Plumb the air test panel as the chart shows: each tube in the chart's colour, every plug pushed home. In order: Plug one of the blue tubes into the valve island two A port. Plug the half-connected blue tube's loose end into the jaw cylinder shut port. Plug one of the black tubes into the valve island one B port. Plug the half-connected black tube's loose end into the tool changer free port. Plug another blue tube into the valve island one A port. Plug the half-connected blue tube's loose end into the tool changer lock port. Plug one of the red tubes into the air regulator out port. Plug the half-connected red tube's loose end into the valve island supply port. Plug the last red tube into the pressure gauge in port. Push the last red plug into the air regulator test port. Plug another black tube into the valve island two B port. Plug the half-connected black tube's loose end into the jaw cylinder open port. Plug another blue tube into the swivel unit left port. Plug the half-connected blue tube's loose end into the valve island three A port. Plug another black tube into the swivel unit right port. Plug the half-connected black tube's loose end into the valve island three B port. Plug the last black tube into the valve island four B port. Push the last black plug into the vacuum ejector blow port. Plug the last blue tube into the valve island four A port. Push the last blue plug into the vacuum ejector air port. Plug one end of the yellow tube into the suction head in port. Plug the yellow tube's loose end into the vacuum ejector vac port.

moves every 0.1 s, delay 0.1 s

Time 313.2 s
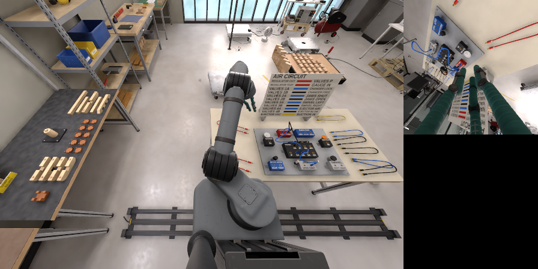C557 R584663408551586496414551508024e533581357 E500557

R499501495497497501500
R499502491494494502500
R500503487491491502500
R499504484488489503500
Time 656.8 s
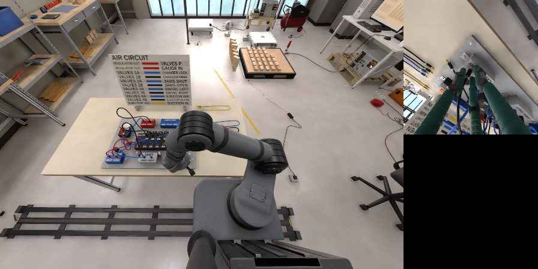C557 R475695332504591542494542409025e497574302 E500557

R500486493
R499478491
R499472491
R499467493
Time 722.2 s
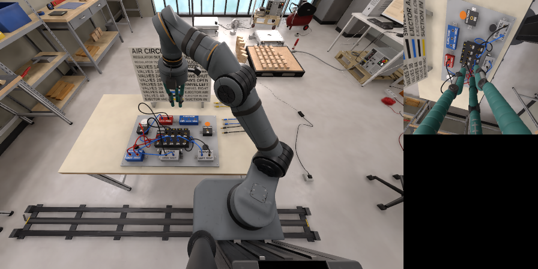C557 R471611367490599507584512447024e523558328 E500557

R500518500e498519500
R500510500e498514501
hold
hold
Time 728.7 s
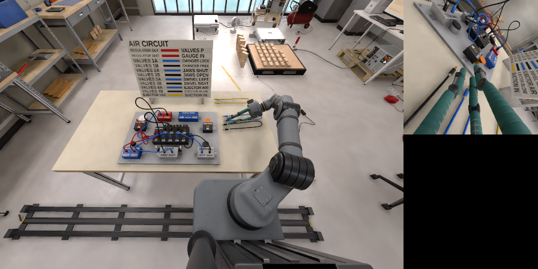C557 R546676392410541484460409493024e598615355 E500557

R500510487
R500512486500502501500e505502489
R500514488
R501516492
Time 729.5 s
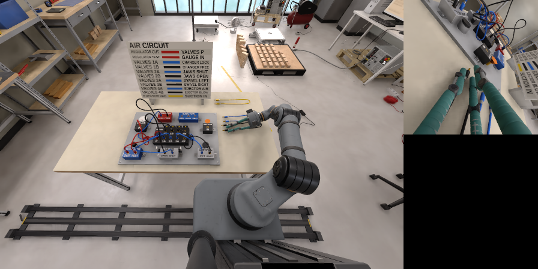C557 R546688385409539486461408494024e600622352 E500557

R500504500
hold
hold
R500504501500500499476
hold
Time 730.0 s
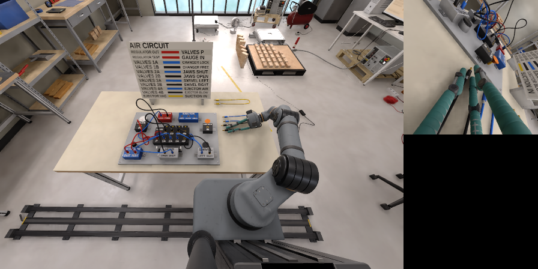C557 R546689386409539486462408494024e600624352 E500557

hold
hold
hold
hold
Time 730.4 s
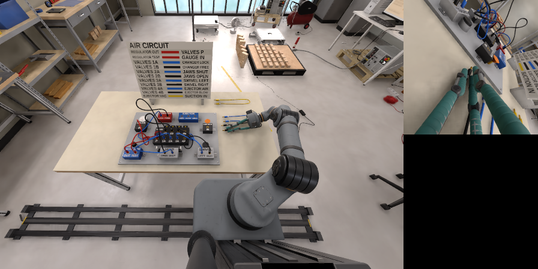C557 R546690386409539487462408494016e600624352 E500557

hold
hold
hold
hold
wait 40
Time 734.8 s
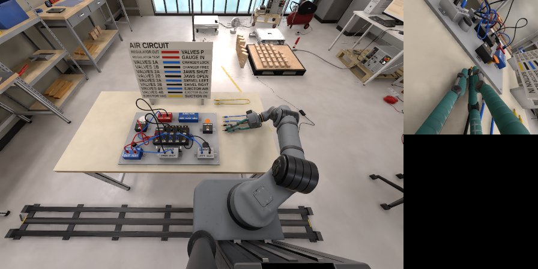C557 R546690386409539487462408494015e600624352 E500557

R500500499
R500497499
R500490500
R500482500
R500478500
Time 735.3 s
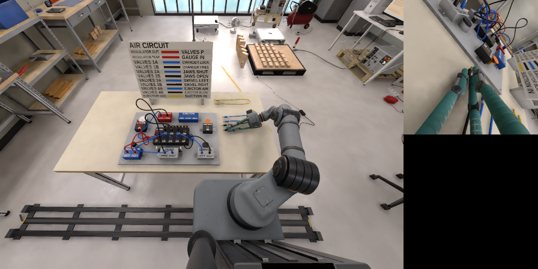C557 R546688385409539487461408494015e600622352 E500557

R500477500
R500479500
R500485500
R499492499
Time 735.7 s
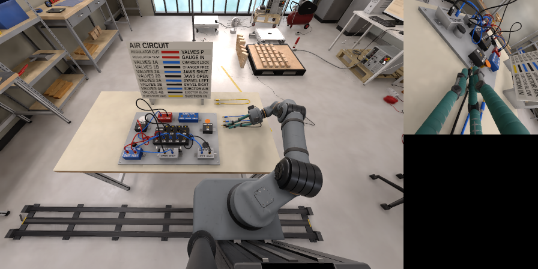C557 R546679386409540487461408494015e600613351 E500557

R499497500
R500499500
hold
hold
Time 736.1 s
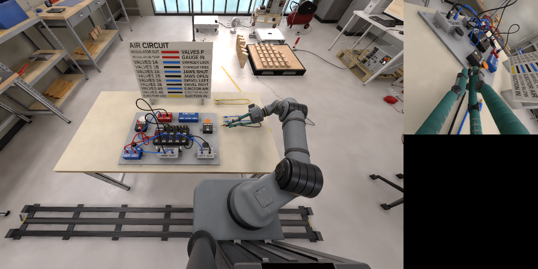C557 R546676385409539486461408494015e600611351 E500557

hold
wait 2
R500495500
R500489500
R500480500
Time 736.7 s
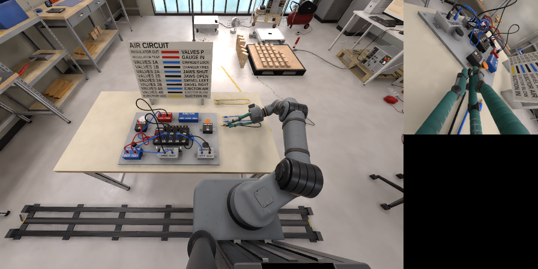C557 R546675385409539487461408494015e600609350 E500557

R500470500
R500462500e499475493
R500457500e499475492
R500455499e498473490
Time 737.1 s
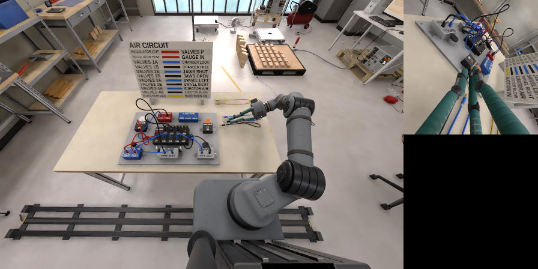C557 R546663386409540487461408494015e600600348 E500557

R499456500499500501500
R497461500497500500500
R496467501495500499500
R494477501492501497500
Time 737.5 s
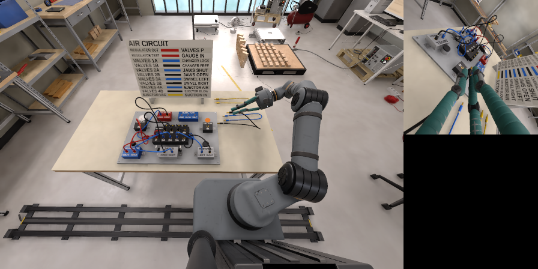C557 R546642386409540487460408496015e599587344 E500557

R492485500489503496500
R490491500486504495500
R489496500484504494500
R489499501483503493500
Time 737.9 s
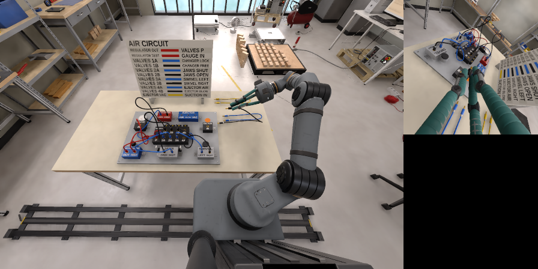C557 R543635386411543484455412512015e595581345 E500557

R489500501483503493500
R489500500484504493500
R489499500484504493500
R489498500483504492500
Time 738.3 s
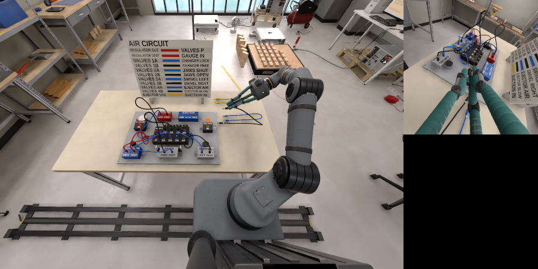C557 R538635386415547477447423536015e590580348 E500557

R488499501483504492500
R488499500484504493500
R489499500484504494500
R490499500484504493500
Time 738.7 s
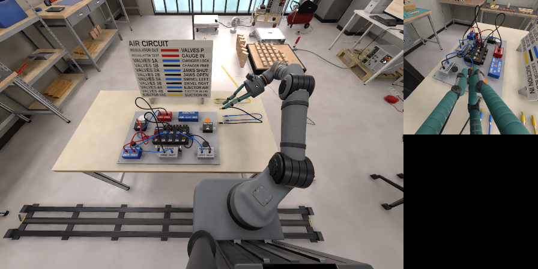C557 R533634386420550468442444559015e583580354 E500557

R489500500483504493500
R489500500483504493500
R489500500484503493500
R489500500484503493500
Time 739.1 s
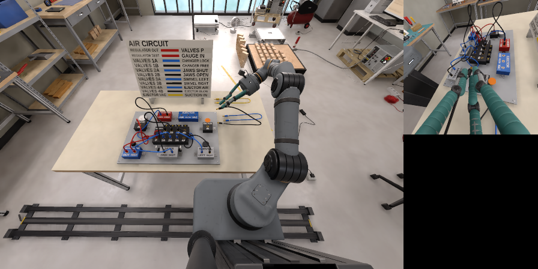C557 R529634386422550461441465573015e579581358 E500557

R489500500483504493500
R489500500483504493500
R489501499484504493500
R487501499486505492500
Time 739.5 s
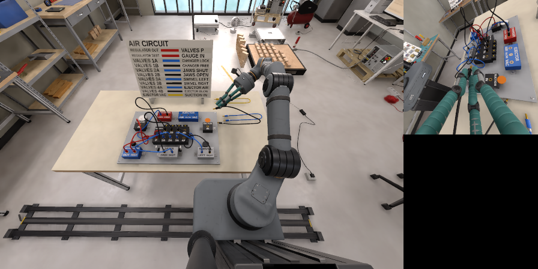C557 R524634386425547453443491582015e574585363 E500557

R485500498489506490500
R482500497492506487500e487488495
R479501497494507486500e486483490
R478501497496508485500e484479489
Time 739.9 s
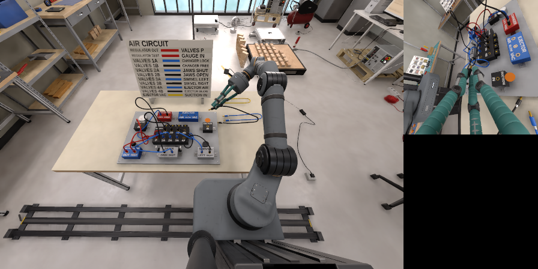C557 R517634385429550451451514586015e568584364 E500557

R477501497497509484500e483477485
R476500497498509483500
R476501497498509483500
R476501497497508483500
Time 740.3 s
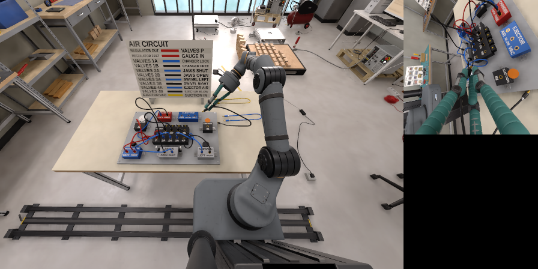C557 R507635383436564456467529590015e560575359 E500557

R476501497497508484500
R476501497498508484500
R476501496498509483500
R476501496497509483500
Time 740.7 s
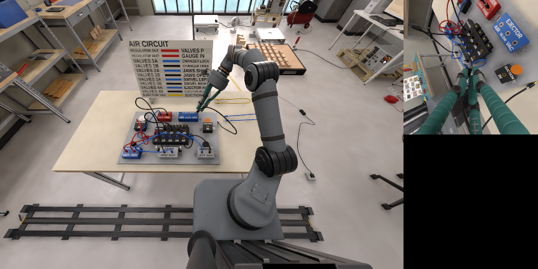C557 R497636382449576461486538592015e550569355 E500557

R476502497497508484500
R476502497497508484500
R475501497497508483500
R476502496498508483500
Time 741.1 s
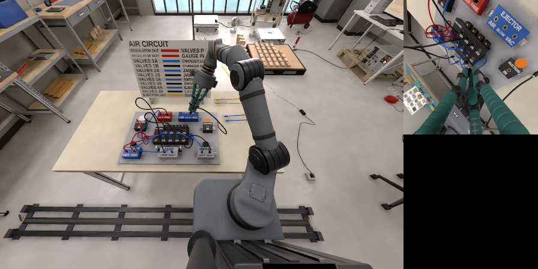C557 R485636380466587463511543590015e532568354 E500557

R476505496498508484500
R481511497498506487500
R485518498498505490500
R491528499498503494500
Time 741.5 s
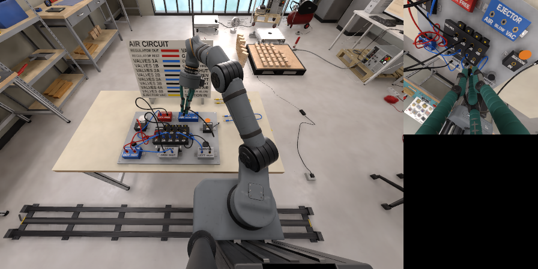C557 R476638379481591463528541587015e521570355 E500557

R496535500500502497500e495518505
R499538500
R500536500
R500531500500500501500
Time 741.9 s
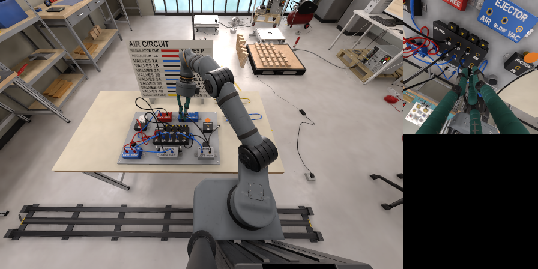C557 R474653379486592462534540585015e516578357 E500557

R500525501
R500518500
R501510500
R501504500
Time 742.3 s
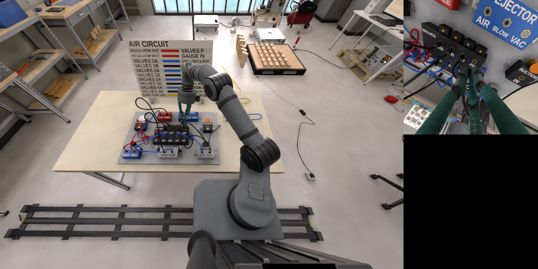C557 R474664378485591462533541585015e516583359 E500557

hold
hold
hold
hold
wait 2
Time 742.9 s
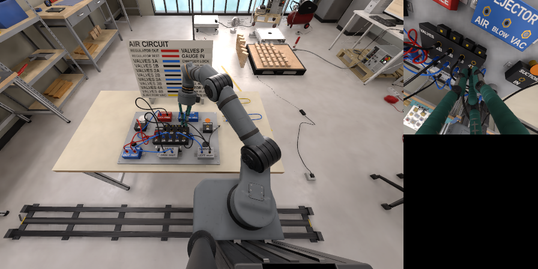C557 R474665379485591462534541585015e516584359 E500557

R499502501499499499500
R499505502498498497500
R499509503497498496500
R499510502496498496500
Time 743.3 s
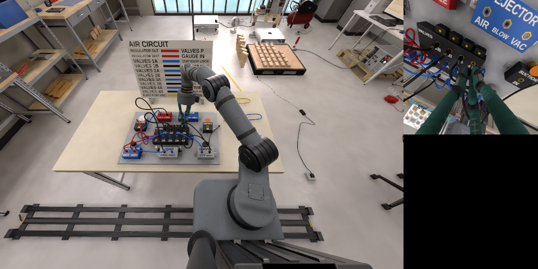C557 R473667379488591460533541585015e514585360 E500557

R500509500
R500507499499499499500
R501506498
R501505499
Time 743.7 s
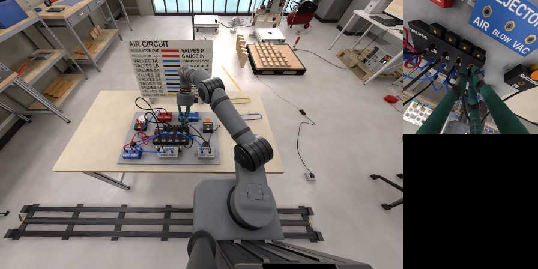C557 R473671379491590457533543584015e510590363 E500557

R500505499
R500503500
hold
hold
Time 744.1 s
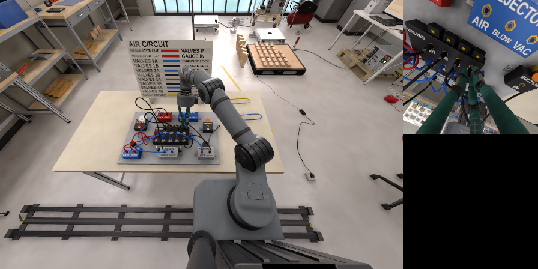C557 R473672379491590457533543584014e510591363 E500557

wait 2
R499502500
R499504500
R500506501
R500508500
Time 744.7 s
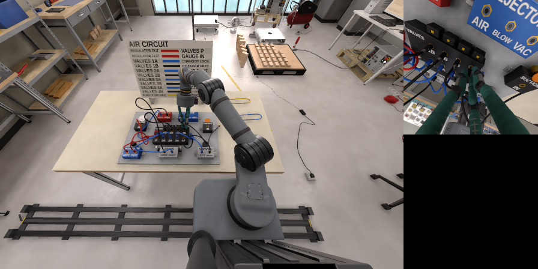C557 R473672379491590457533543584014e510591363 E500557

R500509500
R500509500
R501510500
R501511499
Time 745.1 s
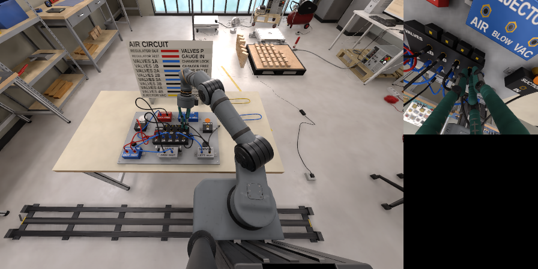C557 R473674379491590457533544584014e510593364 E500557

R501508499
hold
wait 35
R500504500
R499500500501500498510
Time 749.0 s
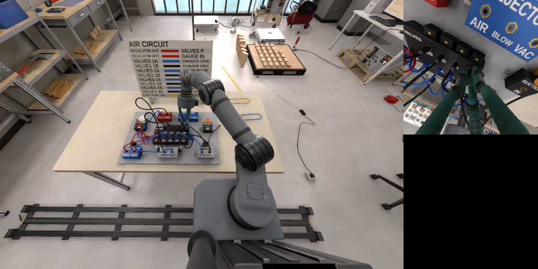C557 R473675379490590457533544584014e511593363 E500557

hold
hold
R500499500
hold
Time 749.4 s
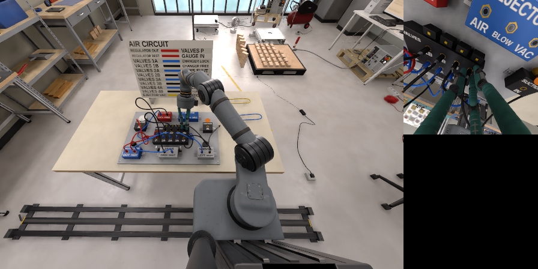C557 R473675379492590457533543584024e510592363 E500557

R501499501
R501497502
R501493504
R502489505
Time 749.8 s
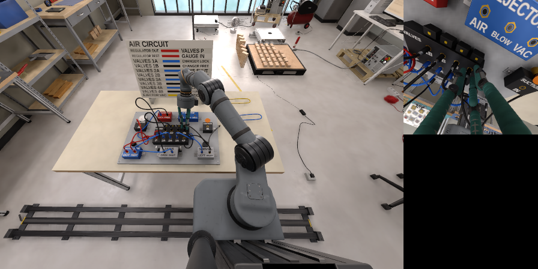C557 R474674379492590457533543584024e510592363 E500557

R503484506
R503480508
R503479508
R502481506
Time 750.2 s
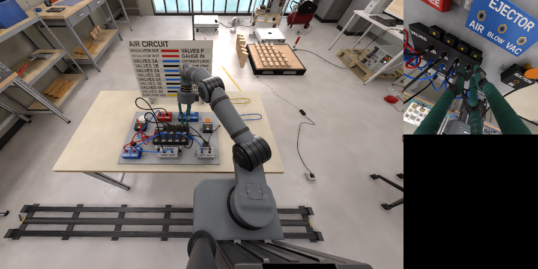C557 R475667382492590458533543584024e510590364 E500557

R501486503
R500491501
R501496501
R500499500
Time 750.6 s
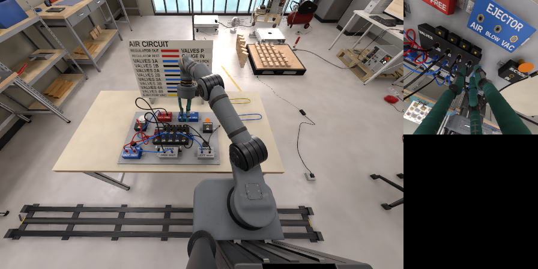C557 R475660384492590458533543584024e510587364 E500557

hold
hold
hold
R500497500
R500492500e501496501
